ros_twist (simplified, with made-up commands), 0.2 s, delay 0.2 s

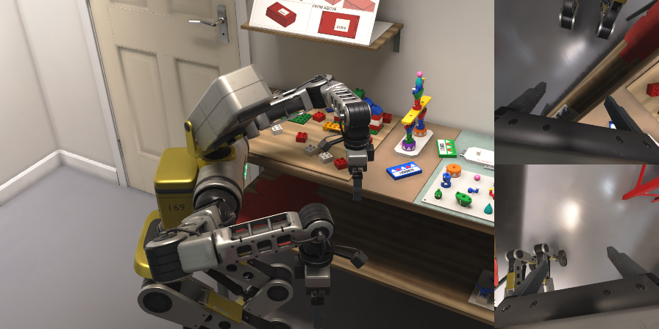R 291 -447 113, 0 0 -100, 0 -100 0, 110. L 403 -9 100, 0 0 -100, 0 100 0, 110. Base. Camera 277 -1372 1074, -10 83 -55, 99 7 -8

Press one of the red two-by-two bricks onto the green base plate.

right_twist: {linear: {x: 0.000, y: 0.000, z: 0.000}, angular: {x: 0.00, y: 0.00, z: 0.00}}
right_gripper: {position: 0.110}
left_twist: {linear: {x: -0.002, y: 0.006, z: -0.002}, angular: {x: 0.00, y: 0.00, z: 0.04}}
left_gripper: {position: 0.070}
cmd_vel: {linear: {x: 0.000, y: 0.000}, angular: {z: 0.00}}
